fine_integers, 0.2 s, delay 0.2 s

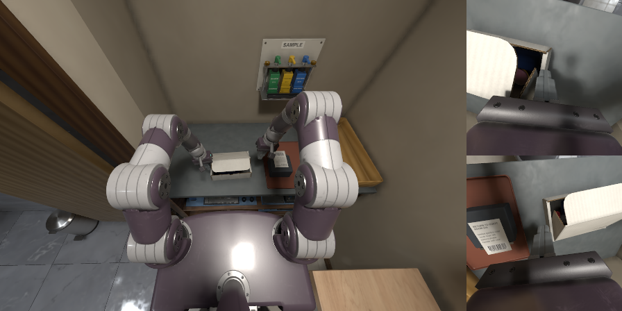R 457 -153 1031, 0 21 -98, -9 97 21, 0. L 447 123 941, 0 -22 -98, -5 98 -22, 0. Base. Camera 14 -3 1710, 55 -1 -83, -2 -100 0
45688,-15333,103129,-1388,31154,3364,0,44738,12339,94112,774,-31150,3416,0,0,0,0

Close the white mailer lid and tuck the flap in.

45689,-13306,108133,-10262,29604,2171,4571,44757,12326,92570,765,-31168,3421,0,-8,-10,1
